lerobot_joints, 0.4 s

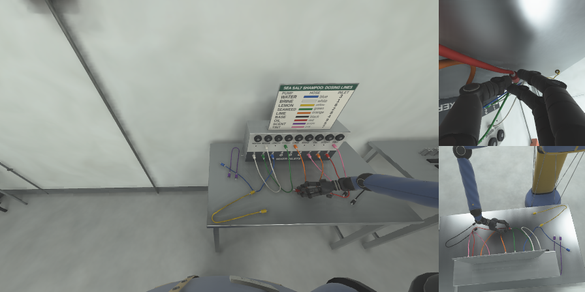R joints 60 73 -106 78 -16 50 -34, 637 -545 877, 20 81 -55, -85 42 31, 0, tips 0 -11 175, 15 19 179, -15 -1 173. Torso joints 924. Base. Camera 138 -12 1745, 73 -1 -68, -1 -100 -1
{"j1.pos": 59.9, "j2.pos": 72.6, "j3.pos": -106.3, "j4.pos": 78.5, "j5.pos": -16.1, "j6.pos": 50.3, "j7.pos": -33.8, "grip.pos": 0, "thumb_x.pos": 0.0, "thumb_y.pos": -11.4, "thumb_z.pos": 174.5, "index_x.pos": 15.2, "index_y.pos": 19.1, "index_z.pos": 178.7, "middle_x.pos": -15.2, "middle_y.pos": -0.5, "middle_z.pos": 172.9, "t1.pos": 924.5, "forward.pos": 0.0, "left.pos": 0.0, "turn_left.pos": 0.0}

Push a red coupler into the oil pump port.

{"j1.pos": 62.7, "j2.pos": 75.1, "j3.pos": -105.9, "j4.pos": 81.8, "j5.pos": -19.5, "j6.pos": 49.5, "j7.pos": -34.2, "grip.pos": 0, "thumb_x.pos": 0.0, "thumb_y.pos": -3.2, "thumb_z.pos": 171.6, "index_x.pos": 15.2, "index_y.pos": 5.5, "index_z.pos": 174.5, "middle_x.pos": -15.2, "middle_y.pos": 2.7, "middle_z.pos": 175.0, "t1.pos": 924.5, "forward.pos": 0.0, "left.pos": 0.0, "turn_left.pos": 0.0}
